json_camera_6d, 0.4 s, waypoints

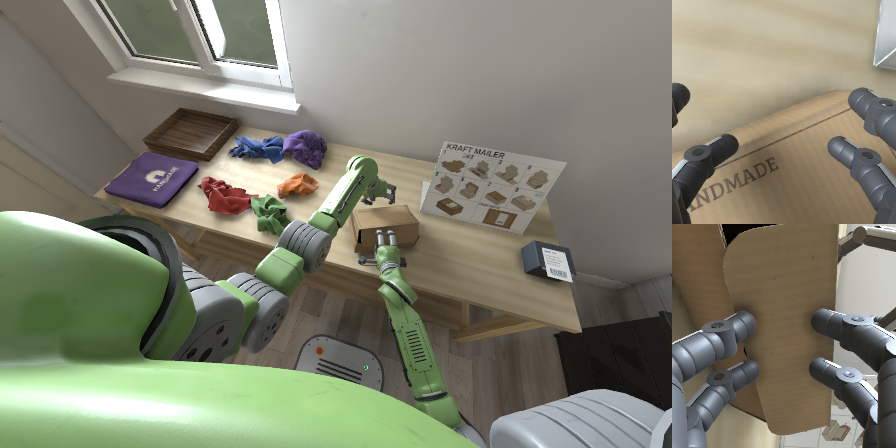R 162 59 784, 3 -47 88, 3 -88 -47, 35, tips 18 -25 147, 18 25 147, -18 25 147, -18 -25 146. L 177 -103 894, 40 23 89, 91 -1 -41, 101, tips 19 48 147, 18 -68 148, -18 -40 146, -18 40 147. Base. Head 17 57. Camera 1618, 0 -54 -84
{"right": {"position": [0.162, 0.059, 0.784], "rotation": [-0.999, -0.039, 0.019, 0.026, -0.882, -0.471], "gripper": 0.035, "thumb": [0.018, -0.025, 0.147], "index": [0.018, 0.025, 0.147], "middle": [-0.018, 0.025, 0.147], "ring": [-0.018, -0.025, 0.146]}, "left": {"position": [0.177, -0.103, 0.894], "rotation": [0.085, -0.973, 0.215, 0.914, -0.010, -0.406], "gripper": 0.101, "thumb": [0.019, 0.048, 0.147], "index": [0.018, -0.068, 0.148], "middle": [-0.018, -0.040, 0.146], "ring": [-0.018, 0.040, 0.147]}, "base": [0.000, 0.000, 0.000], "head": [0.302, 1.000]}

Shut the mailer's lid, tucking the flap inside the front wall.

{"right": {"position": [0.162, 0.058, 0.784], "rotation": [-0.999, -0.039, 0.019, 0.025, -0.881, -0.472], "gripper": 0.035, "thumb": [0.018, -0.026, 0.147], "index": [0.018, 0.025, 0.147], "middle": [-0.018, 0.024, 0.147], "ring": [-0.018, -0.025, 0.147]}, "left": {"position": [0.182, -0.087, 0.940], "rotation": [0.044, -0.975, 0.217, 0.932, -0.038, -0.360], "gripper": 0.081, "thumb": [0.019, 0.043, 0.147], "index": [0.018, -0.051, 0.147], "middle": [-0.018, -0.043, 0.147], "ring": [-0.018, 0.042, 0.147]}, "base": [0.000, 0.000, 0.000], "head": [0.302, 1.000]}
